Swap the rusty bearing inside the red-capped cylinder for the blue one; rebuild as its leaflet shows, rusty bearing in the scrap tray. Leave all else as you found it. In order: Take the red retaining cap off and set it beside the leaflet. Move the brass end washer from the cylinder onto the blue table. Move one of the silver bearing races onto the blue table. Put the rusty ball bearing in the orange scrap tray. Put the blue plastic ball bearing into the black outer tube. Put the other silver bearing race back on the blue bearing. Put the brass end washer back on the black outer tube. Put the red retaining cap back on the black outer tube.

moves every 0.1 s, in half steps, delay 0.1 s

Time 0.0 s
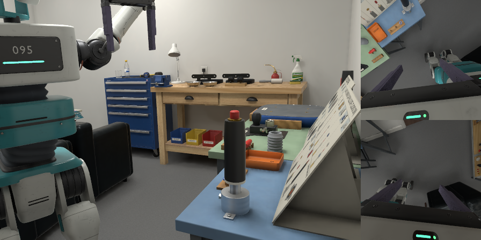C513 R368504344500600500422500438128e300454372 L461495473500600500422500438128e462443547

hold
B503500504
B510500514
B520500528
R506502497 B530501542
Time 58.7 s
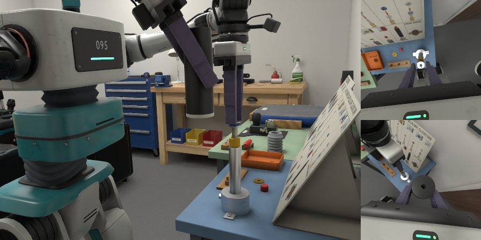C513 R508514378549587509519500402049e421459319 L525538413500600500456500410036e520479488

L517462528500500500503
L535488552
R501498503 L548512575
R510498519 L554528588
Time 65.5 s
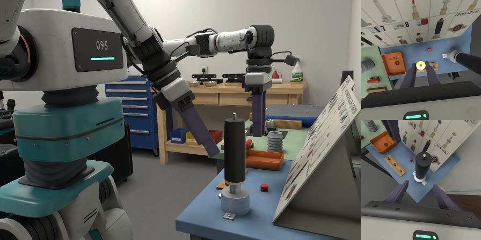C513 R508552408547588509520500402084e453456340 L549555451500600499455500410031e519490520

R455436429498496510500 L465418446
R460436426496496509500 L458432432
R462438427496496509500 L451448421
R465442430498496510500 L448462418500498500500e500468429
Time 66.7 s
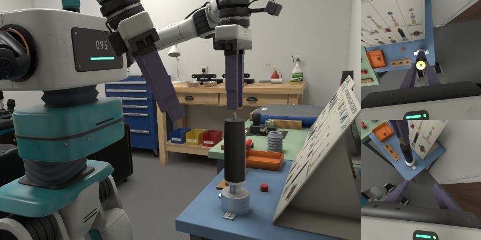C513 R492528381537593510526500403084e417458319 L526533413500600500456500410031e519477487

hold
hold
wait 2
L500502500
L500508500
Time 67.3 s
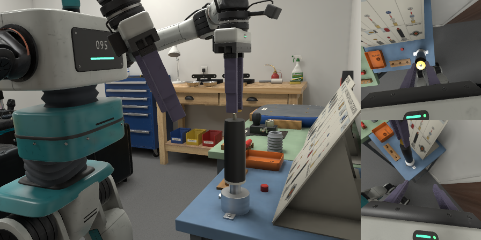C513 R492528381537593510526500403084e417458319 L526533413500600500456500410031e519477487

L500512500
L500512500
L500510500
R501500498 L500512500
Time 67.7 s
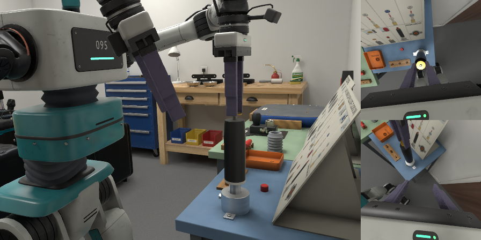C513 R492528381537593510526500403084e417458319 L526536413500600500456500410031e519478487

L500512500
L500512500
L500510500500500500510
hold
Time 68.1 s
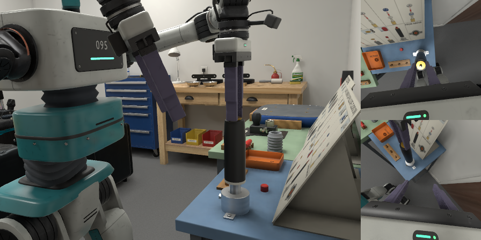C513 R492528381537593510526500403084e417459319 L526538413500600500456500410031e520479488

L500502500
hold
hold
hold
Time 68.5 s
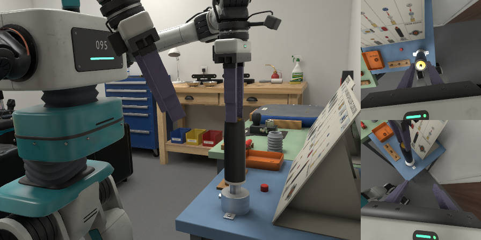C513 R492528381537593510526500403084e417459319 L526539413500600500456500410041e520480488

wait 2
L500482500
L501462503
L509452510
L522458521500500500497
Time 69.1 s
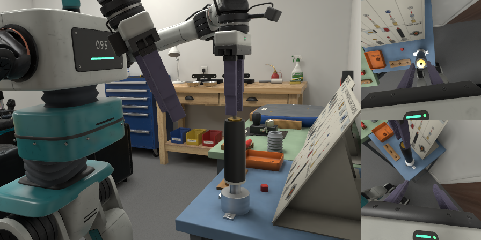C513 R492528381537593510526500403084e417459319 L526533414500600500456500410041e519478488

L543478538
L560500556
L568522563
L566538562
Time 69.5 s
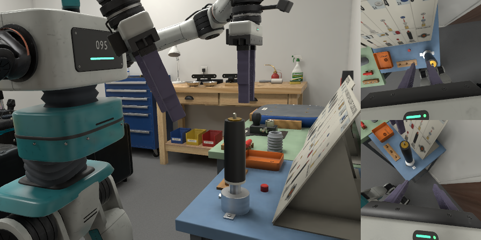C513 R492528381537593510526500403084e417459319 L536530423500600500456499410038e520477494

L558558555
L547574544
L534588533
L522596521501500498497e504536517
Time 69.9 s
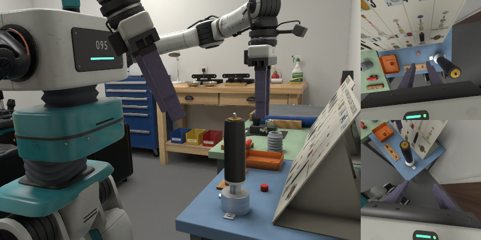C513 R492528381537593510526500403084e417459319 L548544434499600500456500410038e521484504

L509600510501500498497
L503600503
L502600501500500500500
L500598500
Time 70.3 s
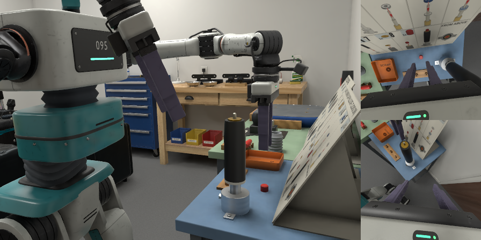C513 R492528381537593510526500403084e417459319 L550566437500600500456500410035e522493506

L500586500
L500566500
L500542500
L500526500
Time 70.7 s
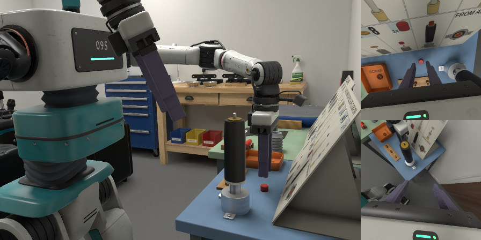C513 R492528381537593510526500403084e417459319 L550583437500600500456500410035e522502505

hold
hold
L500500500
hold
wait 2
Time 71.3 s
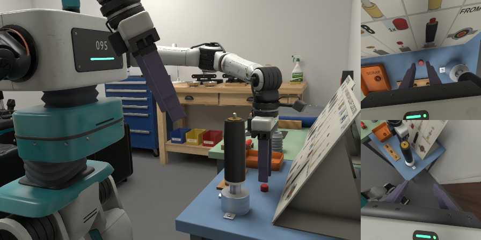C513 R492528381537593510526500403084e417459319 L550585437500600500456500410035e522504505

L498520499
L498540499
L500540500
L501528498
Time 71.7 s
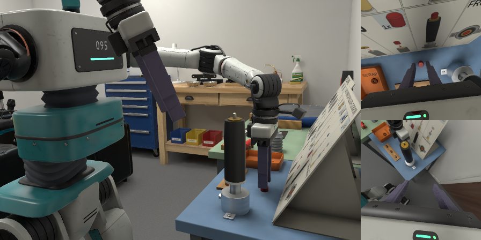C513 R492528381537593510526500403084e417459319 L550591436500600500456500410035e522506504

L500514500
hold
hold
L500500500500500500465
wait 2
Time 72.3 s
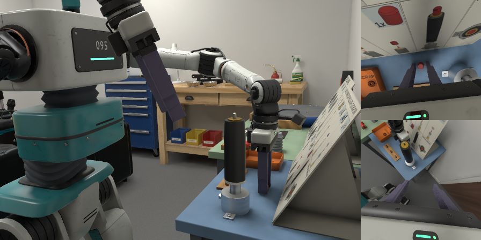C513 R492528381537593510526500403084e417459319 L550594436500600500456500410035e522508503

hold
hold
hold
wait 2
L500478500
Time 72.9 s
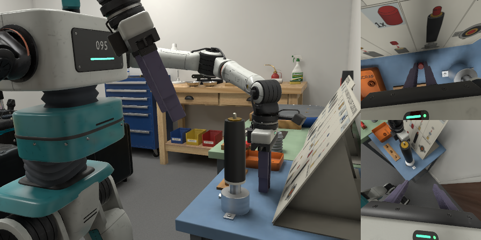C513 R492528381537593510526500403084e417459319 L550594436500600500456500410020e522508503

L500454500
L502428501
L500412500
L500402500
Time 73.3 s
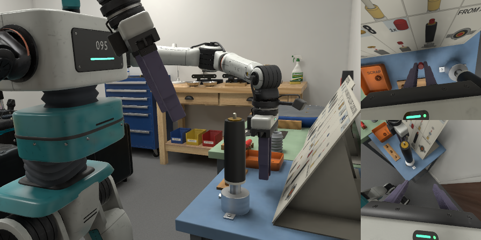C513 R492528381537593510526500403084e417459319 L550582436500600500456500410020e522503505

L498400499
L500400500
L500400500
L497400497
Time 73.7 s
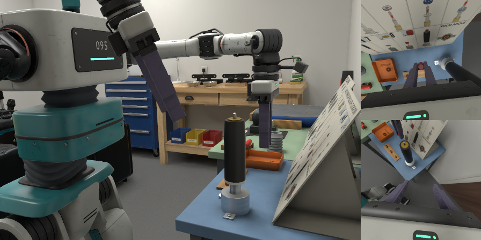C513 R492528381537593510526500403084e417459319 L550560436500600500456500410020e522493506

L489400489e495446485
L478406479
L467414468
L453430456
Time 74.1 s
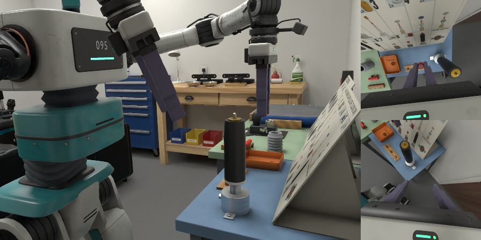C513 R492528381537593510526500403084e417459319 L547538433500600500456500410020e521482504

L442446445
L434466438
L435482436
L446498447
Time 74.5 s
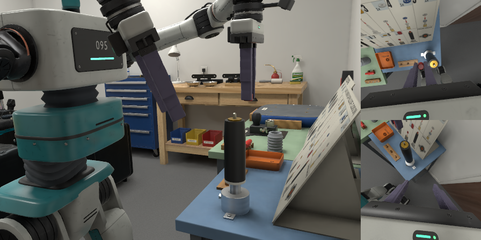C513 R492528381537593510526500403084e417459319 L534528421500600501456501410020e519476494

L461512463
L476524478
L489528489
L495520496
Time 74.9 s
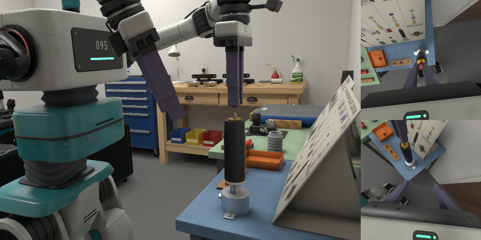C513 R492528381537593510526500403084e417459319 L526531413500600501456500410020e519476487

hold
hold
hold
L500502500
L500506500
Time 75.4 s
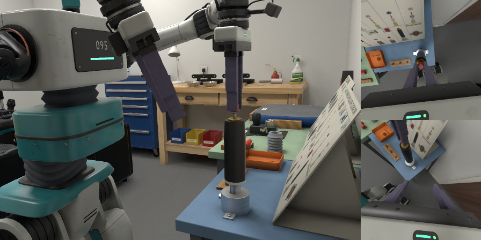C513 R492528381537593510526500403084e417459319 L526533413500600500456500410020e519477487

L502510501
L502512501
L501512498
L501512498
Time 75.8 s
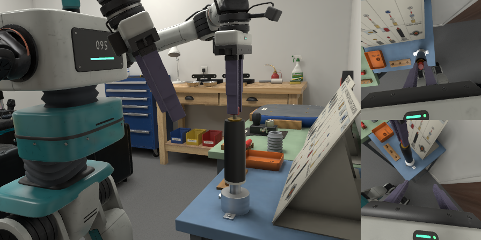C513 R492528381537593510526500403084e417459319 L526535413500600500456500410020e519478487

L500510500
L500512500
L500512500
L500514500
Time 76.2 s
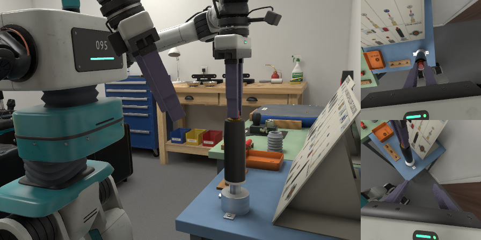C513 R492528381537593510526500403084e417459319 L526536413500600500456500410020e520479487

L500516500
L501516498
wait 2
L501506498
L501498498
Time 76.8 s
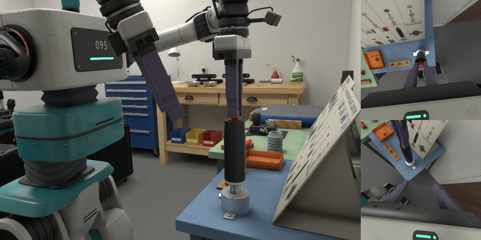C513 R492528381537593510526500403084e417459319 L526537413500600500456500410020e520479487

L501496498
R500498500
hold
hold
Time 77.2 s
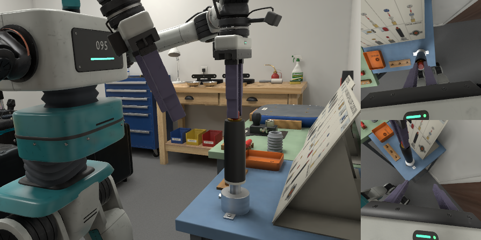C513 R492528381537593510526500403084e417459319 L526537413500600500456500410020e520479487

L500500500
hold
hold
hold
L500500500500500500526
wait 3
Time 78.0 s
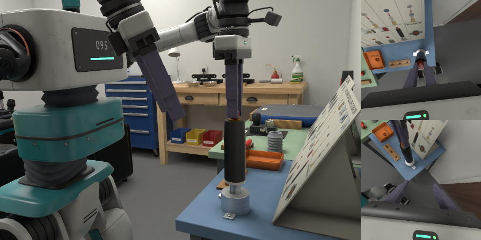C513 R492528381537593510526500403084e417459319 L526537413500600500456500410020e520479487

hold
hold
L500498500
L500478500
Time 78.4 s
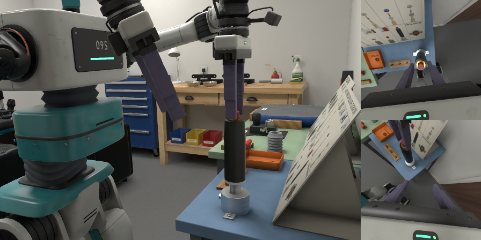C513 R492528381537593510526500403084e417459319 L526537413500600500456500410046e520479487

L500452500
L497436514
L491432533
L486444563e492460564
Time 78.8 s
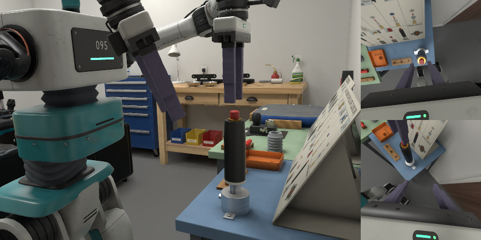C513 R492528380537593510526500403084e417459319 L525526415500600500456500410046e519475488

L479466593e492464593
L474478606e492484604
L474482606e489496599
L479488586
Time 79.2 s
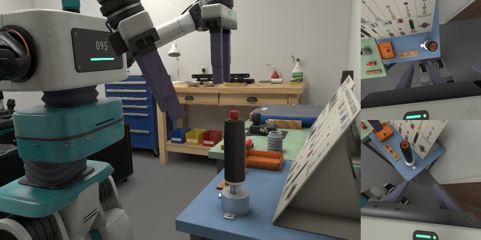C513 R492528381537593510526500403084e417459319 L520518435501600499456500410046e517469506

L485492561
L491496533
hold
hold
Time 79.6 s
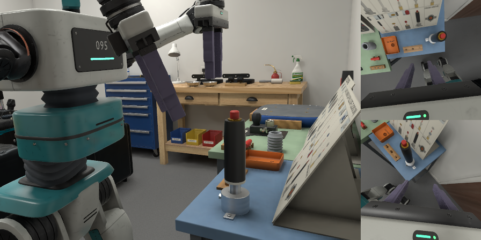C513 R492528381537593510526500403084e417459319 L518516447500600500456500410046e515469519

hold
hold
hold
hold
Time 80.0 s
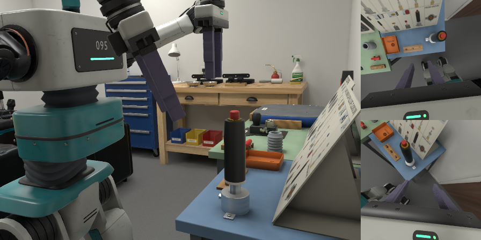C513 R492528381537593510526500403084e417459319 L518517446500600500456500410046e515469519

hold
hold
hold
hold
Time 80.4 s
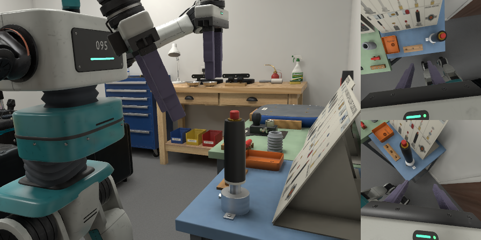C513 R492528381537593510526500403084e417459319 L518517446500600500456500410046e515469519

done
